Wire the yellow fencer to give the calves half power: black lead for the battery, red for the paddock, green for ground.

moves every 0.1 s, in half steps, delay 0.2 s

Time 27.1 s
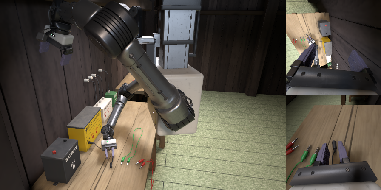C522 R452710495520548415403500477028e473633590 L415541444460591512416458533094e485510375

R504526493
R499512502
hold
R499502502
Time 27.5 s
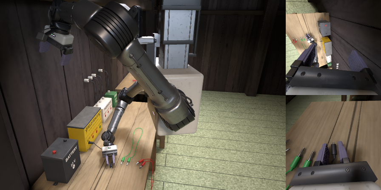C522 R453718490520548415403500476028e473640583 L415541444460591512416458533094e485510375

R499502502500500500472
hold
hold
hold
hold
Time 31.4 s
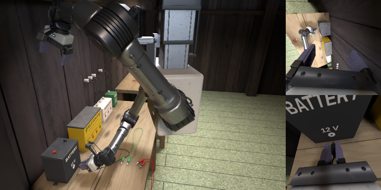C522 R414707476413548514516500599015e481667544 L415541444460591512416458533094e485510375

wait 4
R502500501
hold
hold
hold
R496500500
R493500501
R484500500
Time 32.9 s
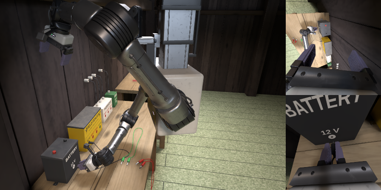C522 R411707476413548514516500599015e479666544 L415541444460591512416458533094e485510375

R481498505499500502500
hold
hold
R491498504
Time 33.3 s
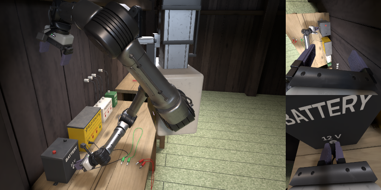C522 R407707476413548513515500599015e477665543 L415541444460591512416458533094e485510375

hold
R488498505
R483496506
R477496508501502503500
R466494511
R460492514502502505500
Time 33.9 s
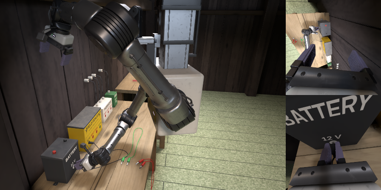C522 R406707476413548513515500599015e477665543 L415541444460591512416458533094e485510375

R460492514
R464492512
R488496505501502503500
R503500499502500501500
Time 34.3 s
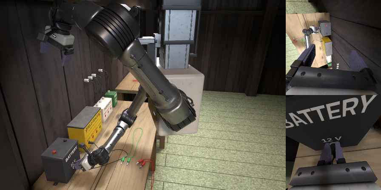C522 R405707476414548513515501599015e476665543 L416541444460591512415458533094e485510375

R507500499
hold
hold
R502500501
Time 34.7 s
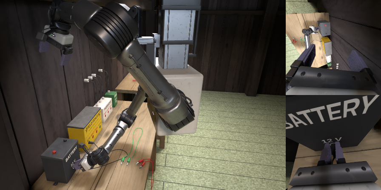C522 R405707476413548513515500599015e477665543 L415541444460591512416458533094e485510375

hold
hold
hold
R500500500
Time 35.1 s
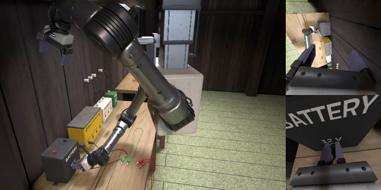C522 R405707476413548513515500599015e477665543 L415541444460591512416458533094e485510375

hold
hold
hold
R500500500500500500513
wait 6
R510486499
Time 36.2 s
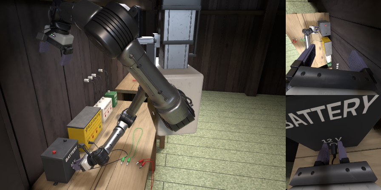C522 R405707476413548513515500599028e477665543 L415541444460591512416458533094e485510375

R527464497
R553444504501502507500
R576430515503502515500
R598432530504504525500
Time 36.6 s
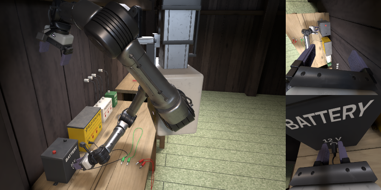C522 R407704476413548513515500599028e477665544 L415541444460591512416458533094e485510375

R610442541505504532500
R618456548505502535500
R621464550505500532500
R623472551505494528500e557490562
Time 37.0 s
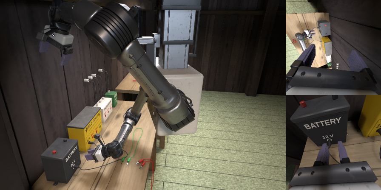C522 R426690481407534516517500598028e487667553 L415541444460591512416458533094e485510375

R624480549504488521500e552482566
R624488549502482513500e553474573
R625498547502476505500e554466576
R624510544502468497500e547454579
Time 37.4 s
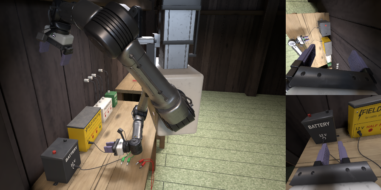C522 R451684491402515513513500599028e499665566 L415541444460591512416458533094e485510375

R624520544502460488500e539446582
R625528543504454481500e528438580
R623536542507450476500e520436575
R619540537509448471500e511434566
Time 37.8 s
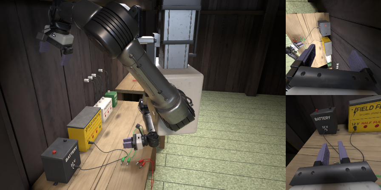C522 R477685501402517491491499600028e509656582 L415541444460591512416458533094e485510375

R615544537513448468500e503438557
R596554529514452471500
R569566516511460476500
R537562503507474483500
